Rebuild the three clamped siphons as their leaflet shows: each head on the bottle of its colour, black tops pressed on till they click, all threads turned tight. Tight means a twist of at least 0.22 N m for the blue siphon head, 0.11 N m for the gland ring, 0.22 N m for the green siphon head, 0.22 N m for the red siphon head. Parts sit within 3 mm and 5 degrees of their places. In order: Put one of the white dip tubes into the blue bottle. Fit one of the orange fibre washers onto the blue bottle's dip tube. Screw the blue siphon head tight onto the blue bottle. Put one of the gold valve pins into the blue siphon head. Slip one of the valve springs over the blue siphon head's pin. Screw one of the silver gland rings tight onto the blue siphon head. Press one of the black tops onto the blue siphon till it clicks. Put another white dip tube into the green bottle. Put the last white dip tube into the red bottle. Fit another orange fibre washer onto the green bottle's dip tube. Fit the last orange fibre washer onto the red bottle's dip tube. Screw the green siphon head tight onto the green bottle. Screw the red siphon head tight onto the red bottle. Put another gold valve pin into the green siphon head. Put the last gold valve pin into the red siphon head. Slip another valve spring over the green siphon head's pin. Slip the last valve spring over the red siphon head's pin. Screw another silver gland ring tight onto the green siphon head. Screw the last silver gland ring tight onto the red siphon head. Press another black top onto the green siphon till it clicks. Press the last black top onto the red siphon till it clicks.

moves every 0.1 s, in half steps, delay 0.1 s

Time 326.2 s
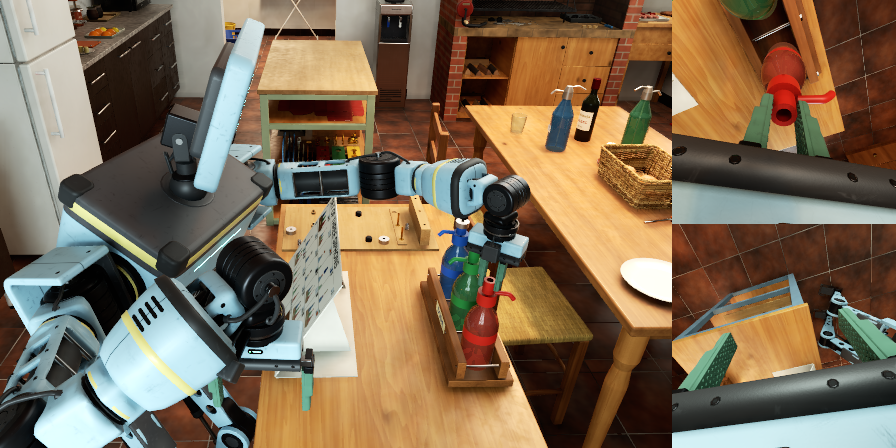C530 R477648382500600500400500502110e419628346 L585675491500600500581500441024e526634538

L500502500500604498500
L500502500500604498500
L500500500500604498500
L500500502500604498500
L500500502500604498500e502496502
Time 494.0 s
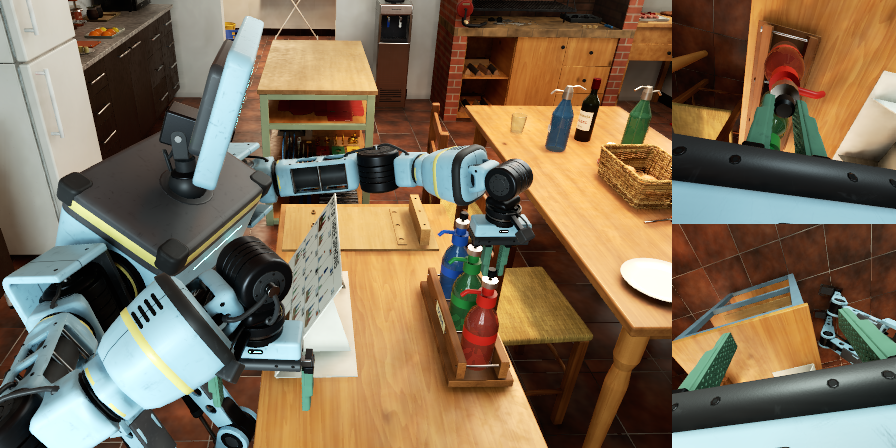C530 R477648382500600500400500502110e418626346 L585667491500600500400500494021e525629537

L500500500
hold
L500504500
L500508500
L500512500
L500518500e502502504
L500520500
hold
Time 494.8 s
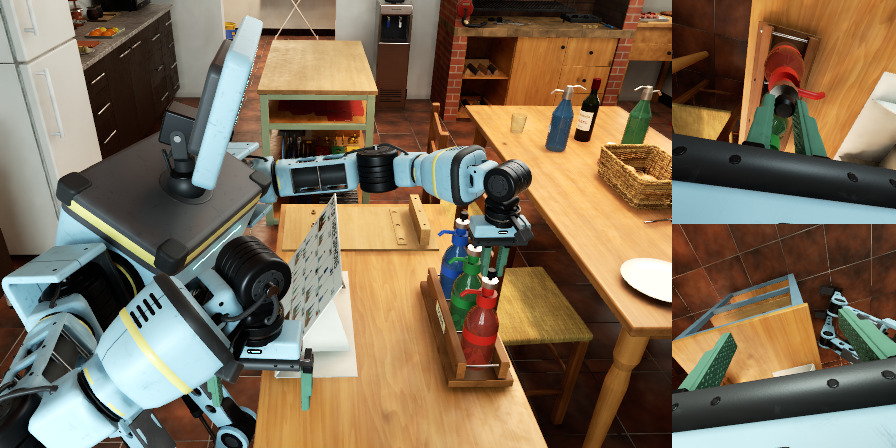C530 R477648382500600500400500502110e418626346 L584667491501600499400501494021e525628537

L502514500
L502508500
L500502500
L500498500
L500496500
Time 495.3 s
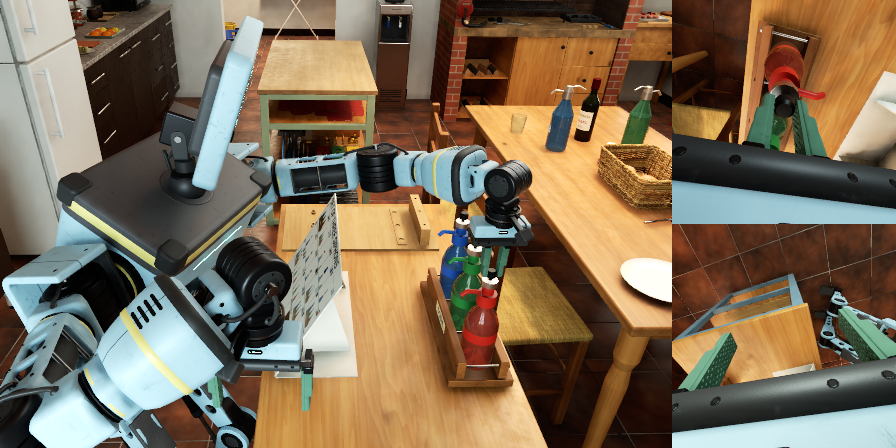C530 R477648382500600500400500502110e418626346 L585668491500600500400500494021e525628537

hold
L500498500
hold
hold
L500498500500500500511
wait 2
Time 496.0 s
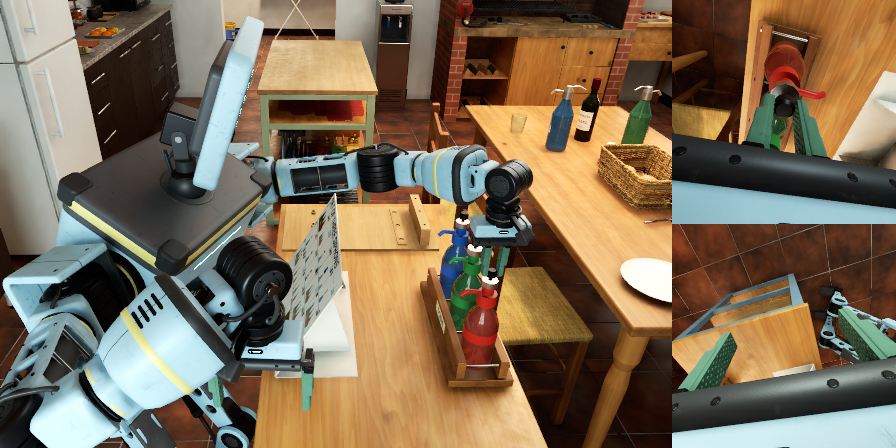C530 R477648382500600500400500502110e418626346 L585667491500600499400500494032e525628537

hold
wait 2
L498474502
L496444502502500500528
L484418505
L469406512
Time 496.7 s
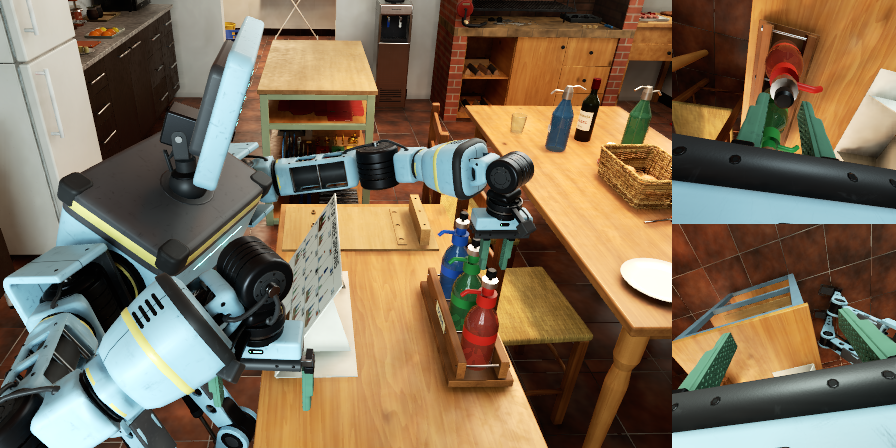C530 R477648382500600500400500502110e418626346 L584661491500600500400500494039e524625535

L456406519
L448418522e486452545
L452446520e486458549
L463474515e489476543
L479494506e494490524
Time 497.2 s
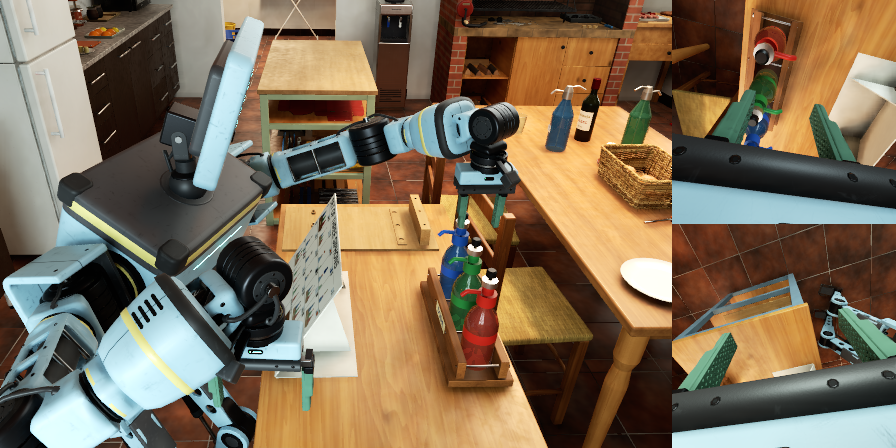C530 R477648382500600500400500502110e418626346 L573639495501600500400501494060e521613544

hold
hold
hold
hold
hold
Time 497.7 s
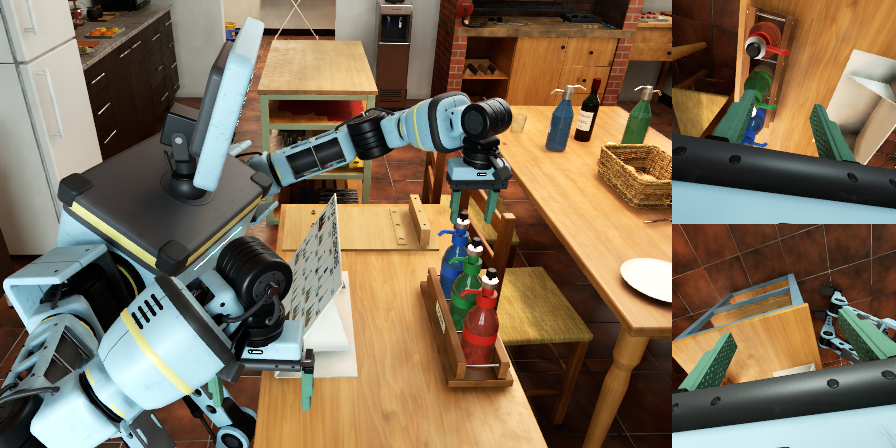C530 R477648382500600500400500502110e418626346 L571638496500600500400500494060e520612547

hold
hold
hold
hold
hold
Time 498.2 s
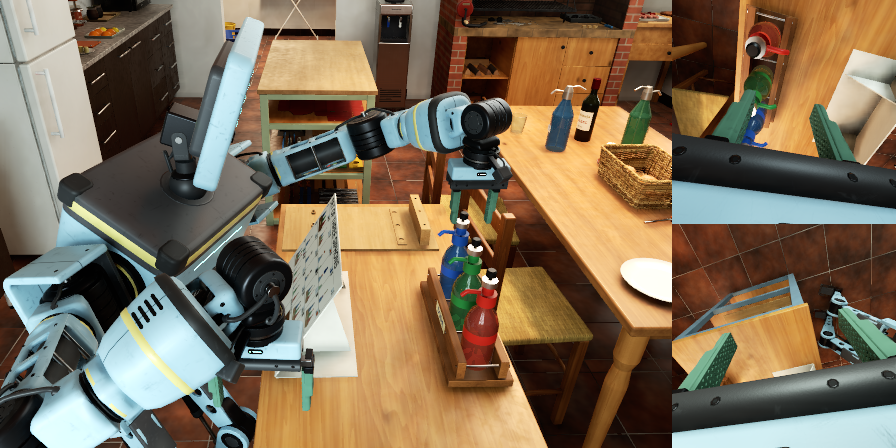C530 R477648382500600500400500502110e418626346 L571638496500600500400500494060e520612547

hold
hold
hold
hold
hold
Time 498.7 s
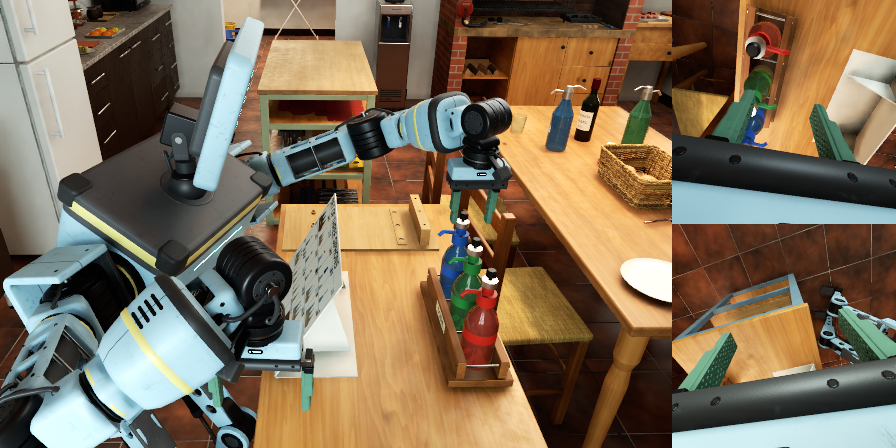C530 R477648382500600500400500502110e418626346 L571638496500600500400500494060e520612547

done
